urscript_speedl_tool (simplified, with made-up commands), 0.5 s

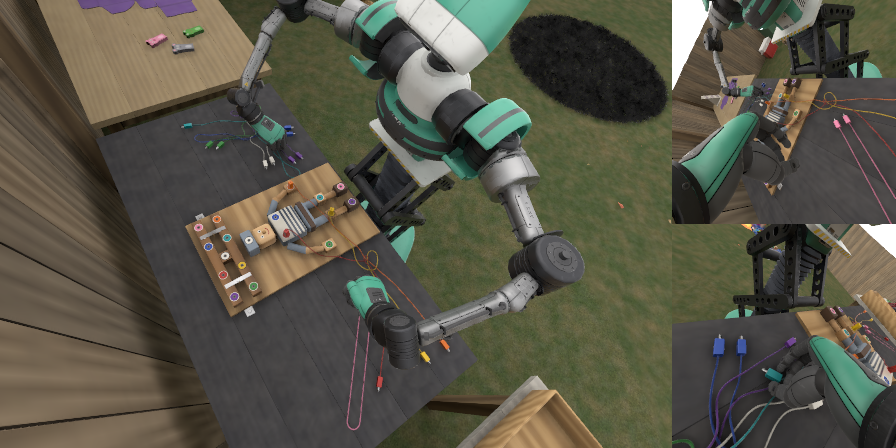R -105 921 788, 2 100 5, 94 0 -35, 8, tips 22 30 125, 21 64 126, 5 44 116, -9 32 67, -20 35 61. L 135 707 176, -20 98 0, 4 0 -100, 9, tips 21 -30 124, 21 -63 125, 5 -44 116, -9 -33 67, -20 -34 60. Base. Camera 928, 11 88 46, 99 -12 0

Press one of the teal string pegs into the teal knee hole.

right: speedl(in_tool([-0.001, 0.001, 0.004, 0.00, 0.00, 0.00]), a=5)
right: rq_move(232)
right: set_thumb([0.000, 0.000, 0.000])
right: set_index([0.000, 0.000, 0.000])
right: set_middle([0.000, 0.000, 0.000])
right: set_ring([0.000, 0.000, 0.000])
right: set_little([0.000, 0.000, 0.000])
left: speedl(in_tool([0.000, 0.000, 0.000, 0.00, 0.00, 0.00]), a=5)
left: rq_move(230)
left: set_thumb([0.000, 0.000, 0.000])
left: set_index([0.000, 0.000, 0.000])
left: set_middle([0.000, 0.000, 0.000])
left: set_ring([0.000, 0.000, 0.000])
left: set_little([0.000, 0.000, 0.000])
set_base([0.000, 0.000, 0.000])
